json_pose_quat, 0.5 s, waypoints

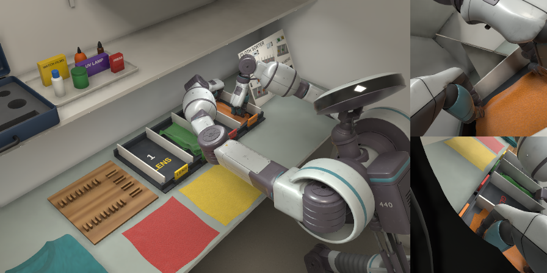R 772 -297 37, 1 -35 -94, -3 94 -35, 0, tips 21 53 152, 31 69 155, 6 59 151. L 948 -299 38, 21 -34 -92, -3 94 -35, 0, tips 20 -43 154, 26 -61 154, 5 -59 154. Base. Camera -143 965 1131, 53 -57 -63, -72 -69 2
{"right": {"position": [0.772, -0.297, 0.037], "rotation": [0.004, -0.017, 0.984, -0.178], "gripper": 0.000, "thumb": [0.021, 0.053, 0.152], "index": [0.031, 0.069, 0.155], "middle": [0.006, 0.059, 0.151]}, "left": {"position": [0.948, -0.299, 0.038], "rotation": [0.101, -0.034, 0.979, -0.176], "gripper": 0.000, "thumb": [0.020, -0.043, 0.154], "index": [0.026, -0.061, 0.154], "middle": [0.005, -0.059, 0.154]}, "base": [0.000, 0.000, 0.000]}

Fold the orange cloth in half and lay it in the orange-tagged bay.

{"right": {"position": [0.772, -0.297, 0.035], "rotation": [0.002, -0.017, 0.984, -0.178], "gripper": 0.030, "thumb": [0.021, 0.034, 0.153], "index": [0.030, 0.082, 0.155], "middle": [0.006, 0.087, 0.155]}, "left": {"position": [0.948, -0.299, 0.037], "gripper": 0.029, "thumb": [0.021, -0.034, 0.153], "index": [0.030, -0.084, 0.155], "middle": [0.005, -0.080, 0.154]}}
